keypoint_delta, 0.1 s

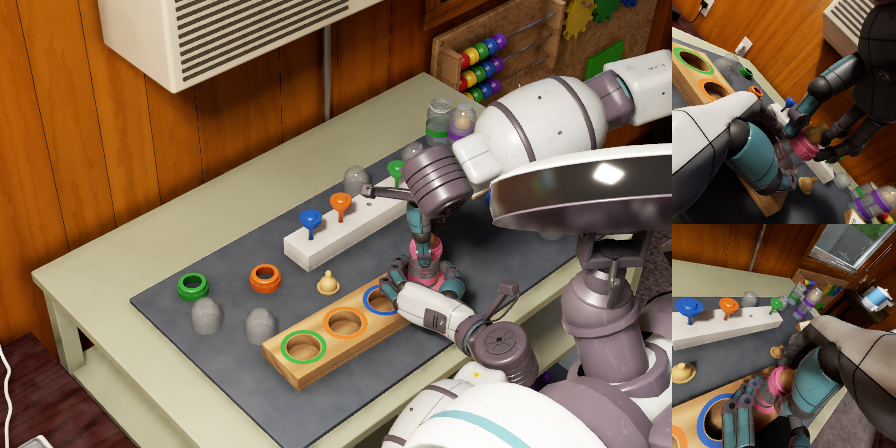R 154 1146 1280, -1 100 1, 22 -1 98, 47, tips 14 23 153, 31 88 155, 6 91 155. L 156 1196 1270, 4 23 97, 100 0 -4, 49, tips 20 -23 153, 29 -92 155, 6 -92 155. Base. Camera 1269, 1 66 76, 100 -1 0

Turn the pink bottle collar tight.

R500501500499500491503500508t503496500i499508500m500506500 L500500500507500501491500501t500505500i501494500m500494499 B500500500
